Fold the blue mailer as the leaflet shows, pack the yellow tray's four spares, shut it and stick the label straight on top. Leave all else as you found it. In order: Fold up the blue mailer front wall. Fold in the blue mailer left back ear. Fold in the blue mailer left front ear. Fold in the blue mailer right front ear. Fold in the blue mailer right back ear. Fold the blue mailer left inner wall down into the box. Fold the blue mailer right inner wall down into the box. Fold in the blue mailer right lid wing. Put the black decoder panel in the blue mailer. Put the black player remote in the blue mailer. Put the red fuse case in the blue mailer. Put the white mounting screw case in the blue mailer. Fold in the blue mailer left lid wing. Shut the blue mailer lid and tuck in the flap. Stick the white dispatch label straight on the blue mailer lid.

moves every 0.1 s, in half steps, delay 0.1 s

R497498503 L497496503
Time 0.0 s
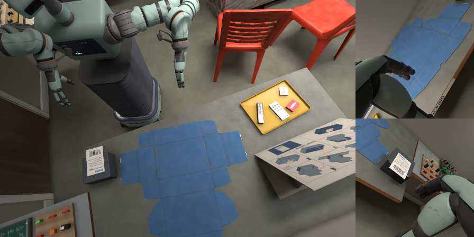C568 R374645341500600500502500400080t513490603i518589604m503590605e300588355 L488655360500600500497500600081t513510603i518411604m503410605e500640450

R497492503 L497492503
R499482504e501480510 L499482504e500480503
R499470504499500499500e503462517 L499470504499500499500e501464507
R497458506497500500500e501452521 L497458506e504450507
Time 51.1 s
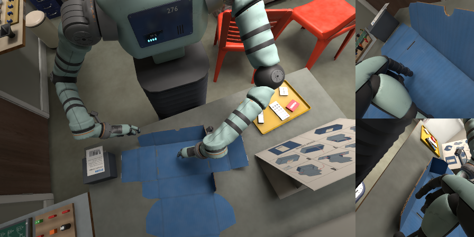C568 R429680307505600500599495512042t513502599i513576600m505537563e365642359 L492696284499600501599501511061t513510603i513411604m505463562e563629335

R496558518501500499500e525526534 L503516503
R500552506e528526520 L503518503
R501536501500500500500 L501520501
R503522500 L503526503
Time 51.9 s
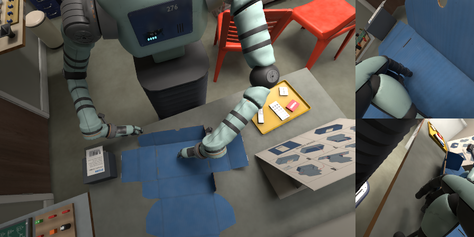C568 R428694310507600501599493512042t513502599i513576600m505537563e371648368 L492699285499600500599501512063t512513602i512411604m505463562e560631336

R501498496 Lt501495502
hold
R503498494 Lt501494502
R503500492
R503500492 Lt501493502
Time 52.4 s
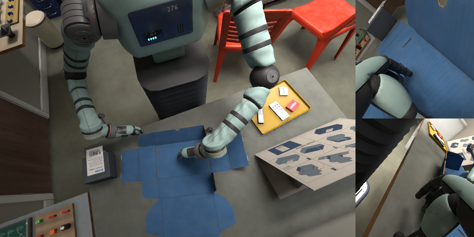C568 R428694310507600501599493512042t513502599i513576600m505537563e371648368 L492699285499600500599501512063t512513602i512411604m505463562e560631336

Lt502493502
hold
L504528501501500499500t502492503
R500498494 Lt502491503
R502500459500502500500
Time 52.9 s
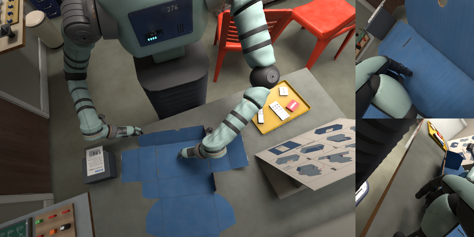C568 R428694309507600501599493512042t513502599i513576600m505537563e371649367 L492699284499600500599501511063t513512603i513411604m505463562e560631336

R505500417t500499502i500502502 Li502500500
R508490417t500497503i500503502 Lt502491502i502500500
R508478439t500498502i500501501e510498448
R516472456t500496504i500501504 Li501501500
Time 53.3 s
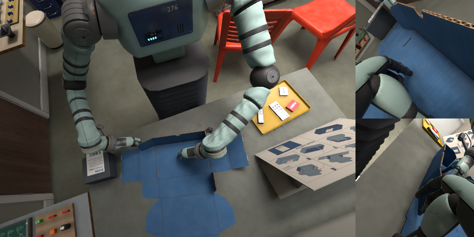C568 R429693295507600501599493511045t513500601i513579602m505537563e373649356 L492699284499600500599501512063t513512603i513410603m505463562e560631336

R526472463t501498503i500502503 Lt501490503
R537476472t502495503i500505503 Lt501490503
R545480481t500499501i500502501 Lt501489503
R547488491t499496500i500507499 Li501504501
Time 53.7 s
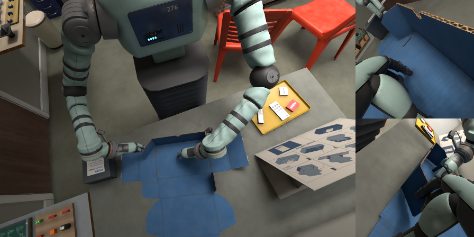C568 R435688289506600501599494511051t514495605i513581606m505537563e375648347 L492699284499600500599501512063t513512603i513410603m505463562e560631335

R547494499t498498500i499506499 Li500505502
R542502509t499494499i499510497 Li500507502
R539508517i500509497e523518509 Lt501490502i501509503
R534512520i500509496e521520516 Li501511503
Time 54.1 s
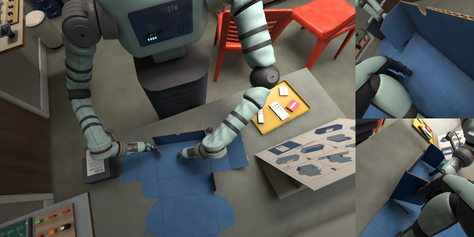C568 R445687290506600500599494511058t512491604i513587605m505537563e379650343 L492699284499600500599501511063t513512603i513410603m505463562e560631336

R530516521 Lt501491502i501512503
R522518523 Lt500492502i500514504
R514518523i500502499 Li500515504
R510514518i501500500 Lt500492501
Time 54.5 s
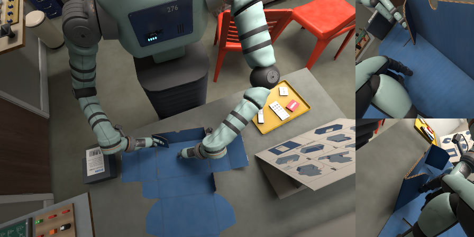C568 R451691295507600500599493511063t513490603i512593601m505537563e383654347 L492699284499600500599501511063t513513602i513411604m505463562e560631335

R506512514i501498501 Li500515503
R503508509i501497501 Li501515503
Ri501495502 Lt500492501
R497496489i501493502
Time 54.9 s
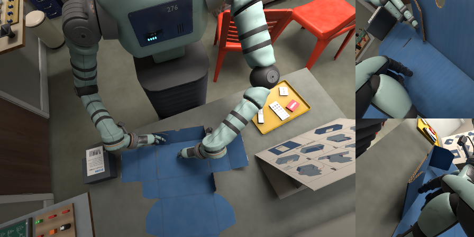C568 R452693298507600500599493511062t513490603i513592602m505537563e384655351 L492699284499600500599501511064t513513602i513411604m505463562e560631335

R495486477i501492503 Lt500493501
R488478470i500492502
R479476467i500493502 Lt500492502
R472480466i500494501
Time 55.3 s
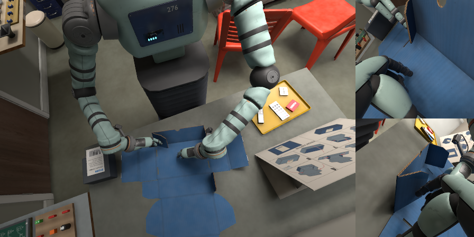C568 R450690294507600500599493511058t513490603i513583605m505537563e383653347 L492699284499600500599501511064t513514601i513411604m505463562e560631336

R465484470i500503500e487488487
R463488477i500508499 Lt500491502
R465494484i500508498 Lt500490502
R465498490
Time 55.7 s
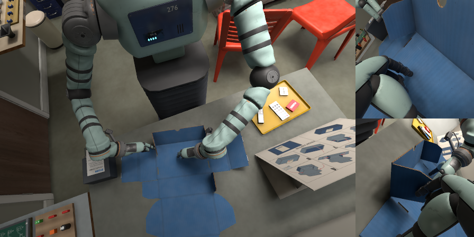C568 R442687289507600500599493511059t513489603i513586605m505537563e379650344 L492699284499600500599501511064t513514601i513411604m505463562e560631336

R468500493t500506502i500496501
R472492494t500510499i499490497 Lt500490502
R477482494501498499500t500514494i500484489
R476472487t500512489i500487487 Lt500490503
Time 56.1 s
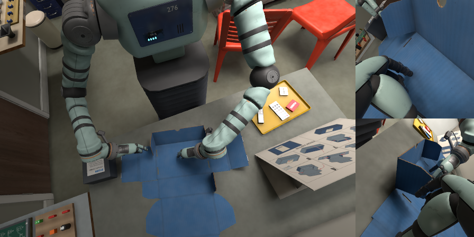C568 R435685288507600500599493511048t513497604i513579604m505537563e375648345 L492699284499600500599501511064t513514601i513411604m505463562e560631336

R469468474501498499500t500510488i500492490
R471482453500496497500t500504493i500497496 Lt500489503
R475502432501494496500t500504496i500498499
R482520416t500503499i500497499e537496438
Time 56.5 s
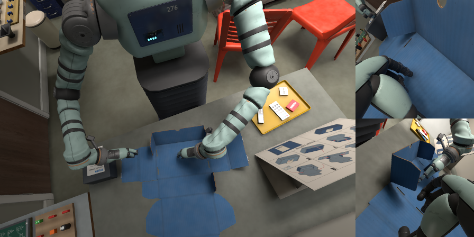C568 R429681280509600501599491514031t513508592i513568592m505537563e372643340 L492699284499600500599502512064t512514602i513412604m505463562e560632336

R488532408500496497500t500500499i500499500e553500431
R488540414t500501500i500498500
R482542425499498499500t500505499i501495499m500500498
R478542443t500501500i500501500m501500500
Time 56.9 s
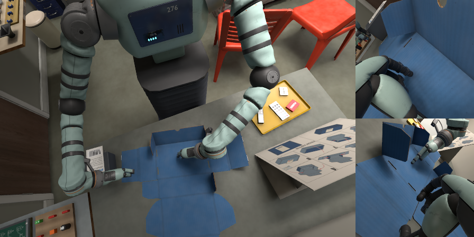C568 R425688262512599503598488517028t513510591i513566591m505537563e382642325 L492699284499600500599501511064t513514602i513412604m505463562e560631336

R476540464499498501500t500500499 Lt499490502
R479532481m500500501
R485520490
R492510494
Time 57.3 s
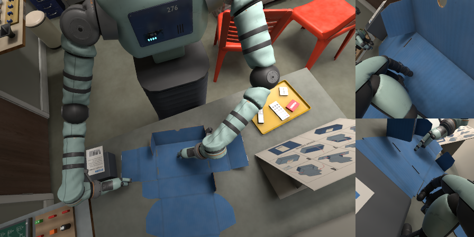C568 R420696255513599503597487518028t513512590i513567591m505537562e389639317 L492699284499600500599501511064t513514602i513411604m505463562e560631336

Lt499491502
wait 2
Lt498491501
Lt498492501
R501500499
Lt498491502
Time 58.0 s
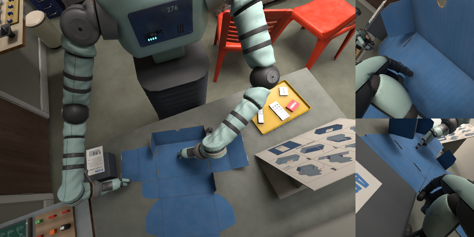C568 R419697255512599502598488518028t513511590i513567591m505537562e390639316 L492699284499600500599501512064t513514601i513411604m505463562e560631336

hold
R500500497 Lt498490502
hold
R501500499
Lt498489502
Lt498489503
hold
R500504503
R500512508 L507528504
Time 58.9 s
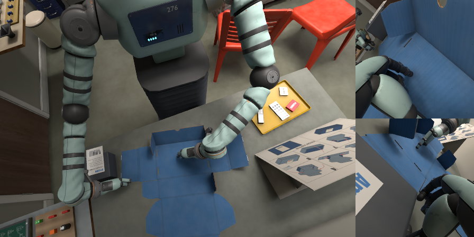C568 R419697255512599502598488518028t513511590i513567591m505537562e390639316 L492699284498600500599502512064t512514601i513412604m505463562e560631336

R503518509501500501500 L511528506
R506518506 L511528506
R508514506 L511528506t499490502
R511506503 L508528506
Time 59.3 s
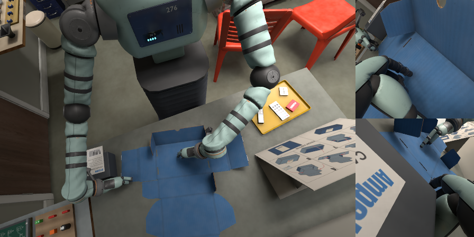C568 R420701257512599502598488518028t513511590i513567591m505537562e390641317 L492699285499600500599501512063t512513602i512411603m505463562e561631336

R511500500 L507528504t500491502
R514500500 L504528504t500492501
R516500499 Lt500493501
R514500500
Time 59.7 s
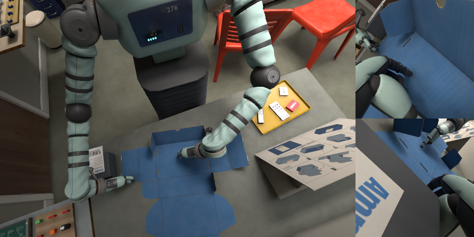C568 R422701257511599502598488518029t513510591i513567591m505537562e391642318 L492699285500600500599501512063t511513602i512411603m505463562e561631336

R511500500t500502500
R511500500t500503500 Lt501493502
Rt500504499 Li503515504
Lt501492502
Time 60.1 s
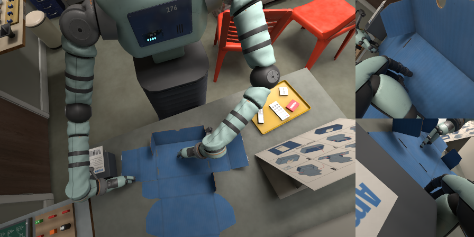C568 R422701258511599502598489518031t513508592i513567591m505537562e391642318 L492699285499600500599501512064t511514601i512412604m505463562e561631336

R508498500500500497500t499506498
R511492500501500496500 Lt501491502
R511484500501500493500t499507498
R511476500502500490500
